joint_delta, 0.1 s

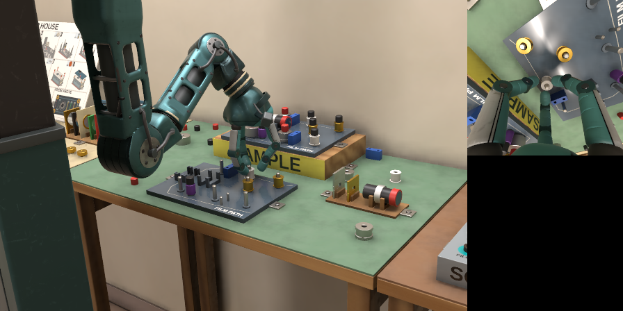R joints -19 -6 130 -36 -101 -131, 355 28 43, 0 0 -100, -71 70 0, 25, tips 0 -21 152, 19 11 152, -17 10 153. Torso joints 664. Base. Camera -327 -869 480, 54 76 -35, 80 -60 -6

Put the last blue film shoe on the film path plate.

R580541506534502423514t500494500i506503500m493504500 B500500500
